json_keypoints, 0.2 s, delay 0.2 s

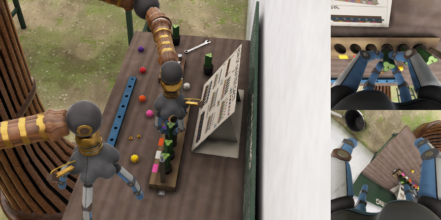R 557 -595 380, 0 0 -100, 0 100 0, 195, tips 0 -110 179, 109 0 179, 0 109 179, -109 0 179. L 674 -108 127, -1 -1 -100, 71 -70 0, 27, tips 0 24 178, 22 0 179, 0 -22 179, -25 1 179. Base. Camera 859 -1196 1328, -13 69 -71, 99 17 -2
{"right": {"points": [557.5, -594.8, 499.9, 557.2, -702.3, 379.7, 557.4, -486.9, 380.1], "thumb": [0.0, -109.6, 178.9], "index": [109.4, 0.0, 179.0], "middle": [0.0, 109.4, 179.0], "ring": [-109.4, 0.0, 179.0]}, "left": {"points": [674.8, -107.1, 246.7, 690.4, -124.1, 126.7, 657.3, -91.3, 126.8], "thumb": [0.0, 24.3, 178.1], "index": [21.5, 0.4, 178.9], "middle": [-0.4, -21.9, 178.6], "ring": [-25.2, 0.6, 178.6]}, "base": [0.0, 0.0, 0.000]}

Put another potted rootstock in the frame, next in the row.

{"right": {"points": [557.4, -594.8, 499.8, 557.3, -702.4, 379.7, 557.4, -487.0, 379.9]}, "left": {"points": [675.4, -106.3, 219.6, 685.7, -118.0, 99.6, 663.4, -95.9, 99.7], "thumb": [0.0, 19.3, 175.6], "index": [15.5, 3.1, 175.9], "middle": [-2.4, -17.9, 176.6], "ring": [-16.3, 0.6, 174.6]}}
